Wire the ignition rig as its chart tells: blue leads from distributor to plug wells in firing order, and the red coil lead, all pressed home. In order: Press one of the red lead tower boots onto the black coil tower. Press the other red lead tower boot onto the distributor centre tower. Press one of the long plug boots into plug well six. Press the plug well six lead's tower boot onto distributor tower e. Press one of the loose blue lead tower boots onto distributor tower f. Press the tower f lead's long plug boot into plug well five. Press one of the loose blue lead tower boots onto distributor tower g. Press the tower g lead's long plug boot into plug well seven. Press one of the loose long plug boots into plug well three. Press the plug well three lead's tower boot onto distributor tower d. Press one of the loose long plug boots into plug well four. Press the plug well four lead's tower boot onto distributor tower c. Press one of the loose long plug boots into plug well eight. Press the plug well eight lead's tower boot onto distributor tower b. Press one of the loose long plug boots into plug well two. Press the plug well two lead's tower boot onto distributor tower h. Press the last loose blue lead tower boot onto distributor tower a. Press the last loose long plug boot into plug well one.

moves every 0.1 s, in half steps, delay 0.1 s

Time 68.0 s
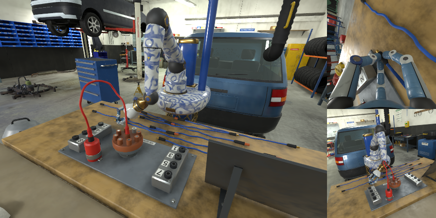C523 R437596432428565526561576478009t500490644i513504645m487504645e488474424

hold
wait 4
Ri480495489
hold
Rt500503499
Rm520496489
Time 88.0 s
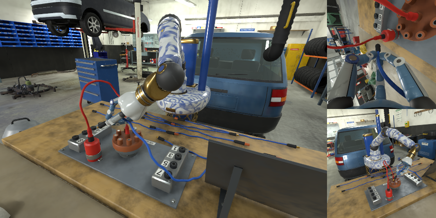C523 R457556352429568518551567446004t500480646i505499647m495497646e501480416

R551468487529470463500
R551470489527470462500
R551472497524470466500
R552476505519472471500
R555480522514478476500
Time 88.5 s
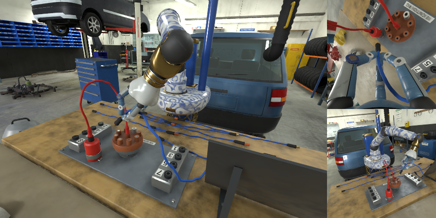C523 R472549350449584520581555480004t500480646i505499647m495497646e500478418

R556484539511484484500
R559488555506490489500
R559494568503496494500
R551500578e503448549
R540508580
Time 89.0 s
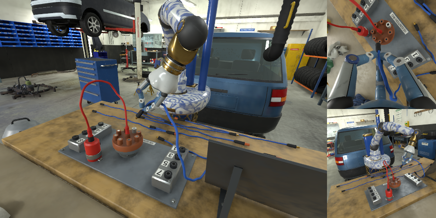C523 R488546363456588519588546493004t500480646i505499647m495497646e501465428

R526518584
R513526586
R497534587
R484540589
R480544590
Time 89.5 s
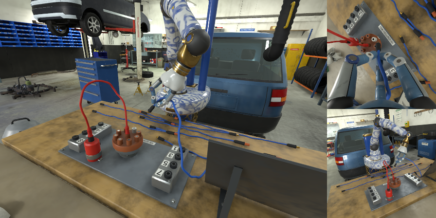C523 R492553385456588520588546493004t500480646i505499647m495497646e502454442

R480544590
R480542586
R480540580
R483534570
R488528557
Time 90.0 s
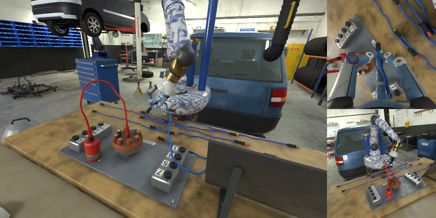C523 R487564408456588520589546492004t500480646i505499647m495497646e503449451

R491518539
R494512523500500500500
R496506511
hold
hold
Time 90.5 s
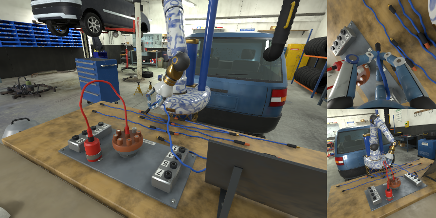C523 R486568416456588520589546492004t500480646i505499647m495497646e503448453

hold
hold
R495494503
R488488510
R478480520
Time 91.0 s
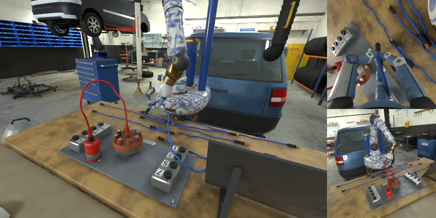C523 R485567417456588520589546492004t500480646i505499647m495497646e503447454

R469474527
R459464537502500500500
R449458544
R445462545504500503500
R444474539505500507500
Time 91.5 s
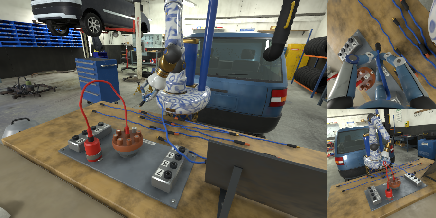C523 R474559426456588520589546493004t500480646i505499647m495497646e508442468

R444498527508502514500
R446520519511502520500
R448544507513502527500
R451562499515502531500
R453574491516502533500
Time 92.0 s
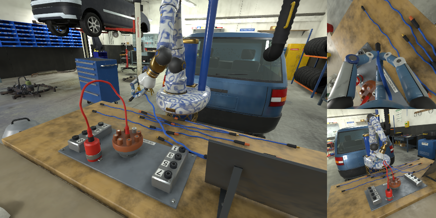C523 R460563432444578529580559496004t500480646i505499647m495497646e498448456

R455580490518502536500e441590367
R459578491516502533500e453600376
R463574493513500529500
R468566496510500524500
R474558497509500520500
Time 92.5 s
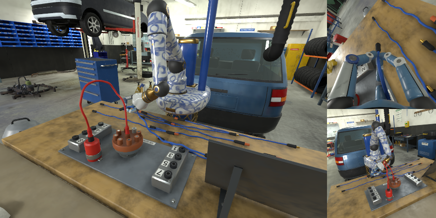C523 R448582432427554542562579505004t500480646i505499647m495497646e487472427

R482548499
R490540500501498506500
R494534501
R496532501
R495532503
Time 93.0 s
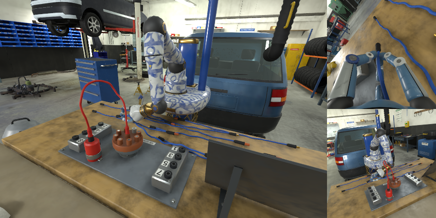C523 R444593432423547544555583508004t500480646i505499647m495497646e485484418

R495530503
R496526501
R498520502
R498512502
R498508500
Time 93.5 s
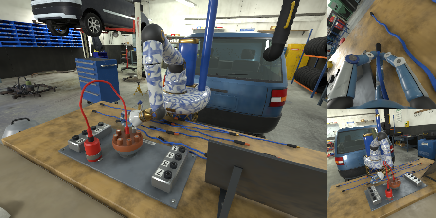C523 R443600433423547543555583508004t500480646i505499647m495497646e484490416

hold
hold
hold
hold
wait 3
R500496502497500493500i472488478m528488478
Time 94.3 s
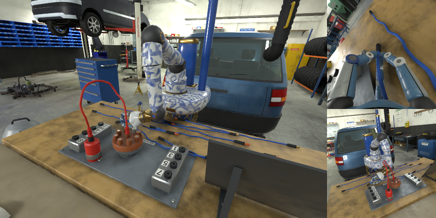C523 R442601432423547543555583508004t500480646i505499647m495497646e484491416

R498494502494500487500t500515492i481493485m519493485
R495488503488500477500t500506497i499503496m500504496e474450542
R495486503483500471500t500499500i513511500m487511500e465434561
R493482505480500464500t500497501i515511501m486512501
R493482505479500460500t500495502i515509502m487511502
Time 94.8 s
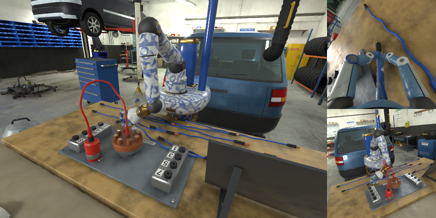C523 R442599433433564537569572500012t500481646i510506645m489504645e477477428

R493484505482500464500t500498501i506504501m494506501
R495488503487500473500i501501500m499502500
R498490502491500484500i499499500
R500490500495500493500
R504484499
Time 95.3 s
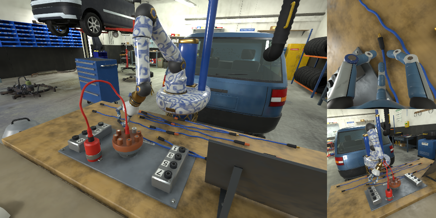C523 R442596433451583527584553492029t500478647i519511647m481512647e475466441

R509476497500500498500
R513466494498502498500
R518460493496506499500
R522460492490514498500
R526466490483524495500
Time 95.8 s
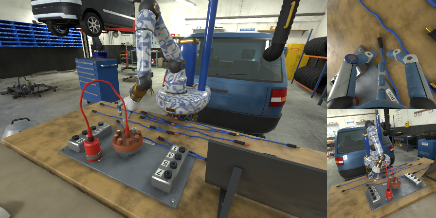C523 R445588431452584526585552488028t500478647i519511647m481512646e480459447

R528476493475534493500
R530488493471544493500
R532496494469550490500
R532500494468554486500
R531500495468558484500
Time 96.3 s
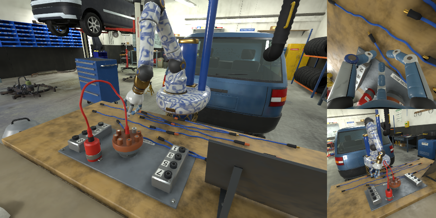C523 R453584429466592520575539446028t500478647i519511647m481512646e483453454

R532502494470560484500
R534502492475560483500
R534502494477560482500
R532502494479560480500e483498527
R532504494482562478500e479500527
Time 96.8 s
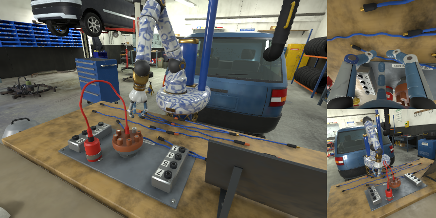C523 R463584426487599509536513408028t500478647i519511647m481512646e483451460

R534504494484562477500e478502522
R536502494488562476500e478504522
R534502492490562474500e474506522
R534504492492562474500e472510521
R534504494495560473500e468510521
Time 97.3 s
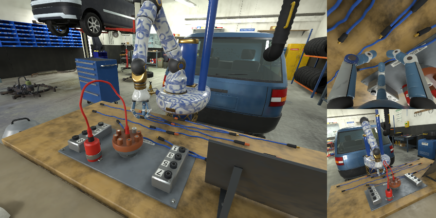C523 R472584424509600497480499402028t500478647i519511647m481511646e478452466

R534502494497560469500e466514520
R532502492502560468500e464516518
R532504492504560468500e464518518
R534504492506558467500e462520518
R534502494508558465500e462522518
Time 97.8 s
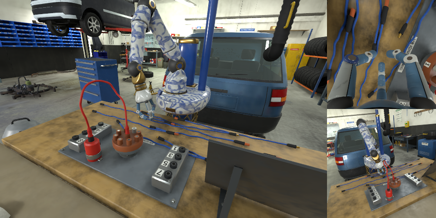C523 R481585421531594487432512427028t500478647i519511647m481511646e469456470

R534502494512556466500e463524516
R534502492515554464500e461526513
R532502492515554462500e461530511
R532502492517552460500e462530509
R532502494521550461500e462532505
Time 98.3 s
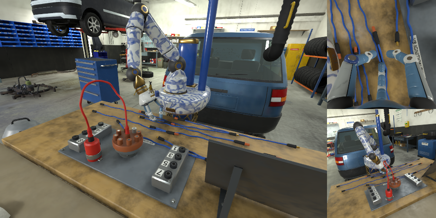C523 R490585419551583476415544472028t500478647i519511647m481511646e460463473

R532504492523548462500e463534503
R530508493523544462500
R528512493523538463500
R523520494520530469500
R519528495514522476500
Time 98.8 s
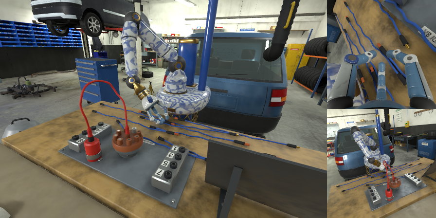C523 R499587416566568468433573516028t500478647i519511647m481511646e450473472

R511534498509514483500
R504532499506508491500
R502526500
R502518500
R500510500
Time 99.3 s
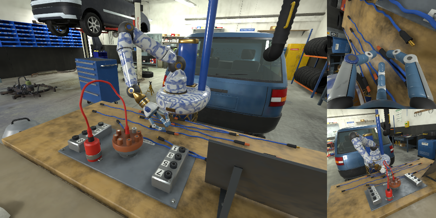C523 R501595416570563466444578527028t500478647i519511647m481511646e444483471

hold
hold
hold
R511500494
R523502488500498500500
R536502478500496502500
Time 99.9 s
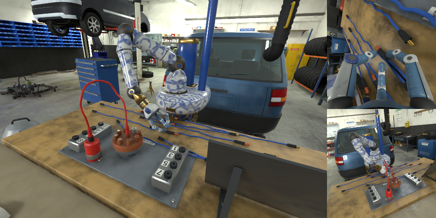C523 R503596415570563466443578527028t500478647i519511647m481511646e444484469

R546504472502494502500
R552504471502494502500
R552504471500494502500
R550504470500494502500
R550502470500492502500
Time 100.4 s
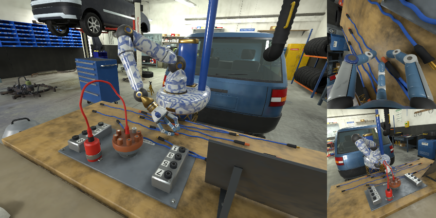C523 R515597408571564471440577524028t500478647i519511647m481511646e445487458

R541502477
R527502485500498500500
R513500494500498500500
hold
hold
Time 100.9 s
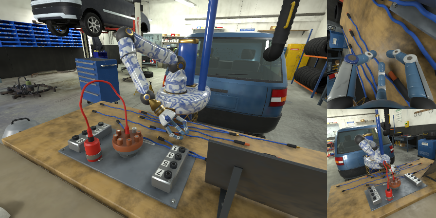C523 R523598403571565474439576522028t500478647i519511647m481511646e447489452

R500500500
hold
R500502500
R500504500
R500508500
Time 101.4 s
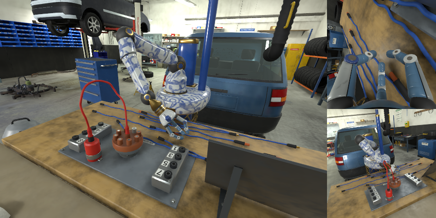C523 R523598403571565474439576522028t500478647i519511647m481511646e447490452

R500510500
R500510500
R500510500
R500510500
R500510498
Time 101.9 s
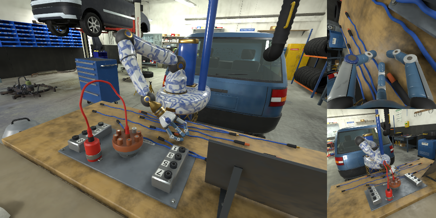C523 R523601403572565474439576522028t500478647i519511647m481511646e446493452

R500510498
R500498500
Ri501503501
Rm500502501
hold
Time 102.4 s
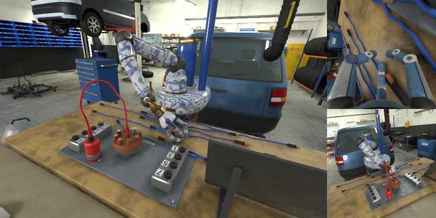C523 R523601403571565474439576522027t500478647i519511647m481511646e446493452

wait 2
R501500506
R504500513m499500500
R504498521
R506498525
R502498523
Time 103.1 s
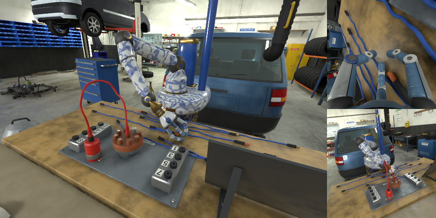C523 R524601406571565474439576522028t500478647i519511647m481511647e444493454

R498498520
R489500514502500500500
R480500509
R477500504m500501500
R477500504
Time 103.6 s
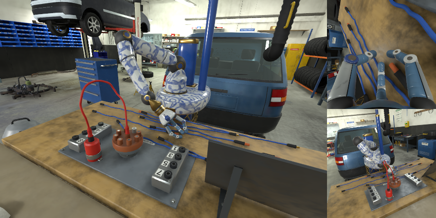C523 R521601410571565474439576522028t500478647i519511647m481510646e444491457

R477500506
R474500508
R472500507
R472500509
R472500511m500502501
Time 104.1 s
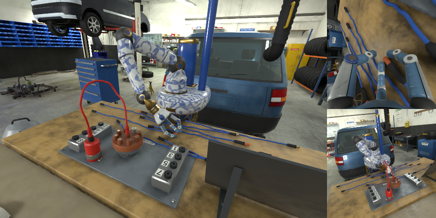C523 R514601412571565474439576522028t500478647i519511647m481510646e445488459

R470500511
R470500509
R474500508
R482500509m501502500
R487500506
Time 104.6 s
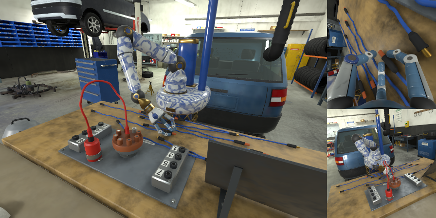C523 R507601415571565474439576522028t500478647i519511647m481510647e445486462

R491500503
Rm500502500
hold
hold
R487500502t500507500i495497500m505498500
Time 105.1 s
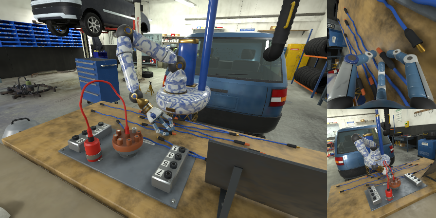C523 R506601415571565474439576522028t500478647i519511647m482511647e445486462

R479502504t500511500i490494500m509495500
R483508503t500505498i494496498m506497498
R496514501t500509495i487493493m513493493
Rt500514493i480490488m520491489
R500506498i480491489m520493490
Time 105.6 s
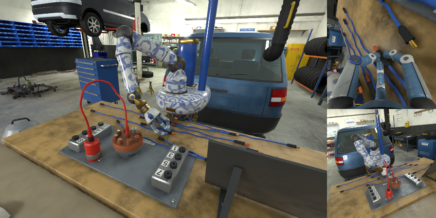C523 R503602416572565474439576522009t500489644i513504646m487503645e444487462

R500504498
hold
Ri482493490
hold
hold
hold
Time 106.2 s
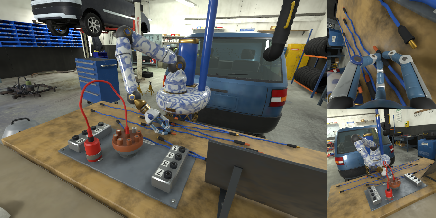C523 R503602416572565474439576522007t500490645i512504646m489501645e444487462

hold
R500488500
R500472500
R502464500i482492489
R502466500t500505498i487494493m512497494
R502478500
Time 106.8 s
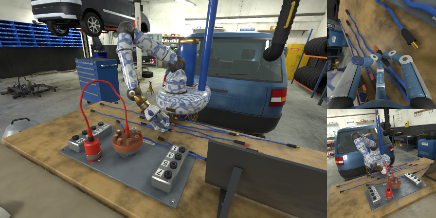C523 R503596416571565474439576522005t500492645i512505646m489502645e447481464

hold
R500498500t500505497m512498494
hold
hold
hold
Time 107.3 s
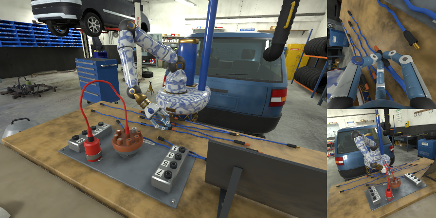C523 R503595416571565474439576522006t500491645i512505646m489502645e448480464

hold
R500506500
R500514500
R500524500
R498530500
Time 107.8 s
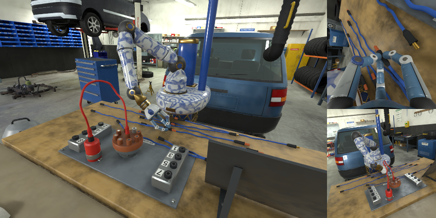C523 R503598416571565474439576522006t500491645i512505646m489502645e446482463

R500526500
R500516500
R500508500
hold
hold
